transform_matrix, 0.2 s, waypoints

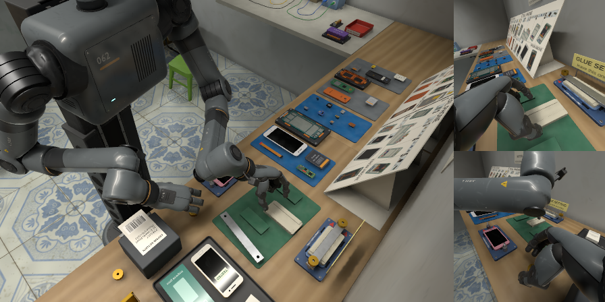R 332 -80 81, -16 48 -86, 94 33 0, 43, tips 17 17 123, 26 77 124, 6 77 124, -15 77 121. L 551 55 74, 42 -13 -90, -28 -96 1, 37, tips 17 -9 124, 27 -83 125, 6 -44 75, -13 -40 67. Base. Camera 682 -429 819, -35 57 -75, 84 54 2
right matrix: -0.285 0.944 -0.163 0.332 0.815 0.329 0.476 -0.080 0.504 0.003 -0.864 0.081; gripper: 0.043; thumb: 0.017 0.017 0.123; index: 0.026 0.077 0.124; middle: 0.006 0.077 0.124; ring: -0.015 0.077 0.121
left matrix: 0.861 -0.283 0.422 0.551 -0.250 -0.959 -0.134 0.055 0.442 0.010 -0.897 0.074; gripper: 0.037; thumb: 0.017 -0.009 0.124; index: 0.027 -0.083 0.125; middle: 0.006 -0.044 0.075; ring: -0.013 -0.040 0.067
base: 0.000 0.000 0.000

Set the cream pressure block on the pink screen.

right matrix: -0.286 0.944 -0.164 0.332 0.815 0.329 0.477 -0.079 0.504 0.003 -0.863 0.081; gripper: 0.044; middle: 0.006 0.078 0.124; ring: -0.016 0.077 0.121
left matrix: 0.877 -0.131 0.462 0.573 -0.096 -0.990 -0.099 0.049 0.471 0.042 -0.881 0.076
